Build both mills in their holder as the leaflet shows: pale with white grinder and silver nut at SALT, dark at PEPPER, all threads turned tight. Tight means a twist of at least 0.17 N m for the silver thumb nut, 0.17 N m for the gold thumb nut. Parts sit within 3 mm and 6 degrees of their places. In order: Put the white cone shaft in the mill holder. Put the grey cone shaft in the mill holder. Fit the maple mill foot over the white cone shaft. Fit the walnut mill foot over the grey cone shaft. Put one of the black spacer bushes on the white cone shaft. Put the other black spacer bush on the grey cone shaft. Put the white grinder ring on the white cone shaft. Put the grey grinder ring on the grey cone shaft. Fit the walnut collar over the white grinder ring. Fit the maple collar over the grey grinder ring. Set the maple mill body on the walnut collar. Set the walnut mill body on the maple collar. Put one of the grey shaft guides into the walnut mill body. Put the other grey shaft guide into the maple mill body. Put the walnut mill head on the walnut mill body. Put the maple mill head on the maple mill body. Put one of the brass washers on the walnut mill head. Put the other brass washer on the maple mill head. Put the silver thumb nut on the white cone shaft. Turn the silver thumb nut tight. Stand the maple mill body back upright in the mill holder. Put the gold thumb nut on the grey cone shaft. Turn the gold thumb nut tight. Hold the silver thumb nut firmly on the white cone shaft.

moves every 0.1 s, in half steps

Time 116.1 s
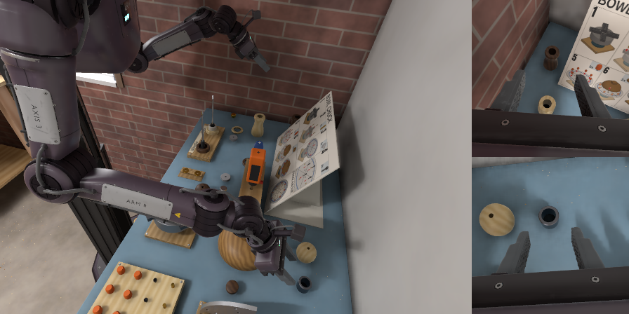C542 R548649316560579485476500403050e427589332 L537590479574567508511500401060e416590478

R500502500
R512514499
R525526496
R537540492
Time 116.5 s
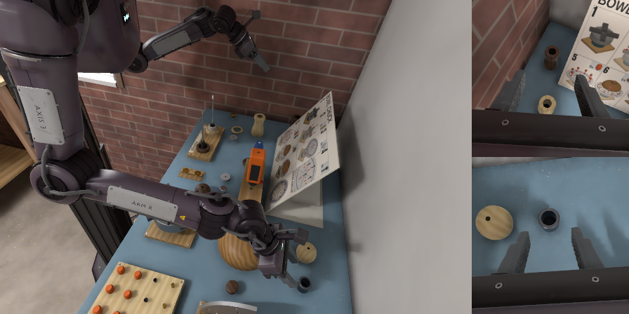C542 R551653315560579485476500403050e431589332 L537590479574567508511500401060e416590478

R544548491
R535538493
R522526496500500500494
R510514497
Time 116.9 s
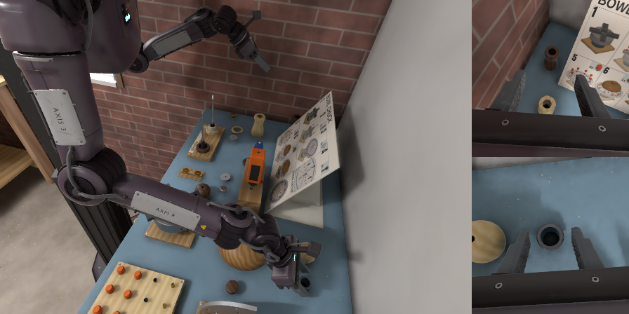C542 R560662314559579485476500403050e441589332 L537590479574567508511500401060e416590478

R504506499
R500502500
hold
R500498500499500498494
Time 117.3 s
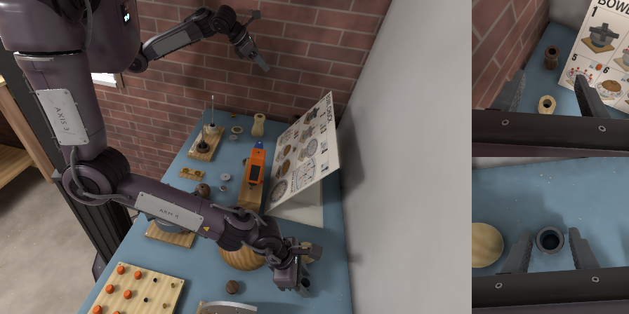C542 R560663313560579485476500403044e443589332 L537590479574567508511500401060e416590478

hold
R498498501500500500494
hold
R497498500500500500494
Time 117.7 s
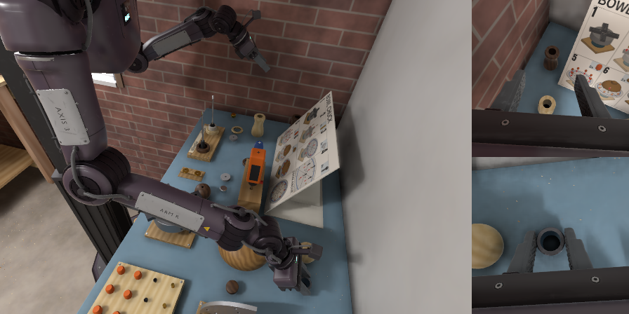C542 R561663313560579485476500403033e443589332 L537590479574567508511500401060e416590478

hold
hold
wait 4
R498480501
R496458505
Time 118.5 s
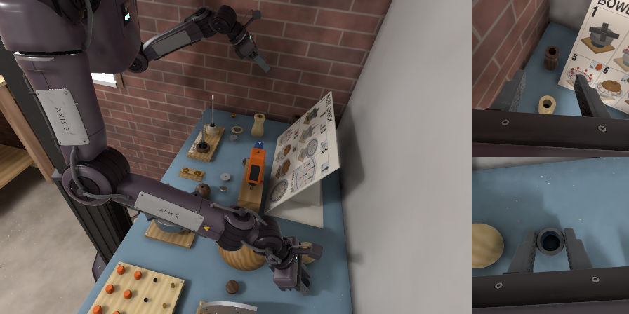C542 R560662313560579485476499403033e442589332 L537590479574567508511500401060e416590478

R491442525502494499500
R486434547502490499500
R484428561500488500500
R484424571500486500500
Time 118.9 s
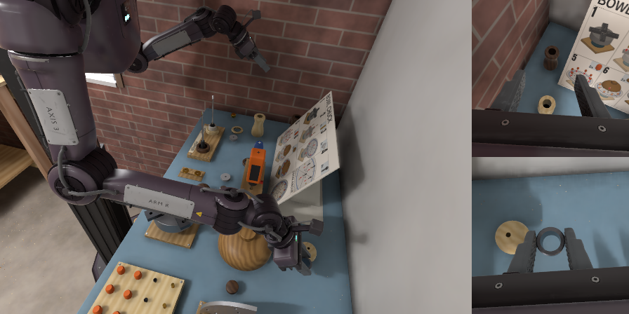C542 R558648322561579489483500402033e435589333 L537590479574567508511500401060e416590478

R485422572500486500500
R484424571500486500500
R482424572500486500500
R481422570500486500500
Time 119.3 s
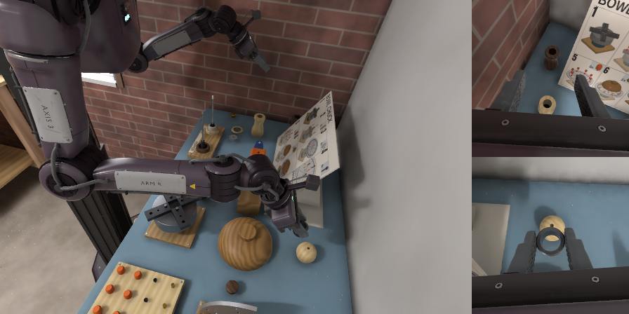C542 R555631338561579496493500400033e430590335 L537590479574567508511500401060e416590478

R478422570500486500500
R477422571500486500500
R474422568500486500500
R470422566502484499500
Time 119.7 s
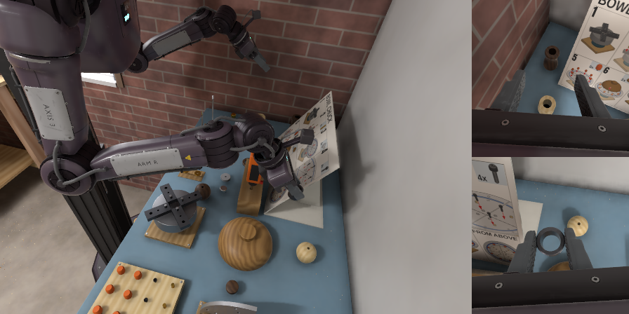C542 R550613353561579502504500400033e429590339 L537590479574567508511500401060e416590478

R465426565502484499500
R459432567500484500500
R453446577500482500500
R449462585500480500500
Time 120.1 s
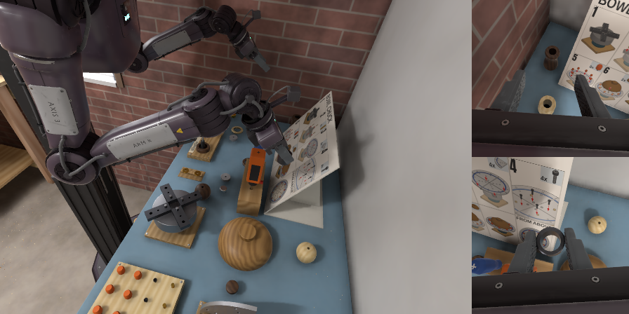C542 R541599369561579510517500401033e427591345 L537590480574567508511500401060e416590478

R445478588500478500500
R443492590500478500500
R444502591500478500500
R446508590502478499500
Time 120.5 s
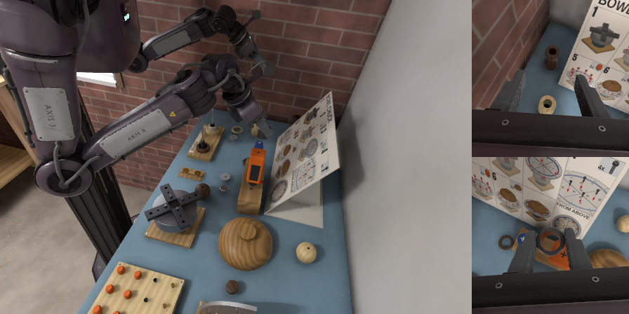C542 R529596389559579519532499405033e427589334 L537590480574567508511500401060e416590478

R444514591503478500500
R443518593501478502500
R439522591500478500500
R435524586500478500500
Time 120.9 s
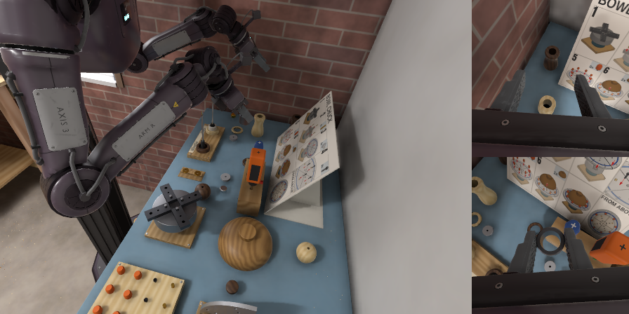C542 R516600409555579529547499412033e440585321 L537590480574567508511500401060e416590478

R431524581501478502500
R426522578501478502500
R422522573502480499500
R420522570502480499500
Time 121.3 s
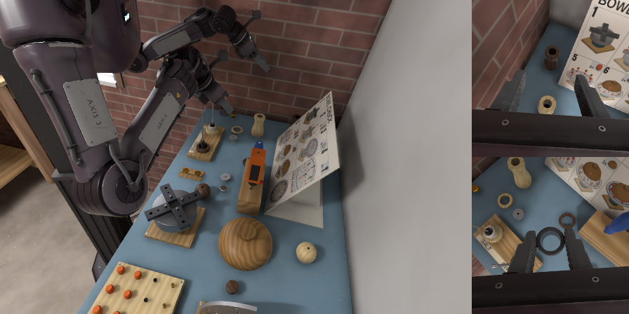C542 R500605426550579537560499420033e459580319 L537590480574567508511500401060e416590478

R420524567501480502500
R422522563501480502500
R437516549500484500500
R457510533500490500500
